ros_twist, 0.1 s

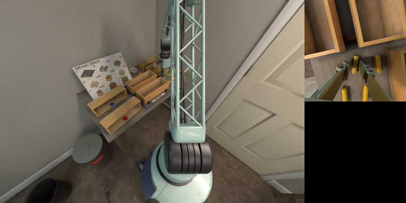R 593 -530 28, 0 0 -100, 94 -35 0, 32. Base. Camera 36 157 690, 47 -45 -76, -69 -72 0

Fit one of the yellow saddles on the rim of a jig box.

twist: {linear: {x: -0.004, y: 0.003, z: -0.002}, angular: {x: 0.00, y: 0.00, z: 0.00}}
gripper: {position: 0.012}
cmd_vel: {linear: {x: 0.000, y: 0.000}, angular: {z: 0.00}}
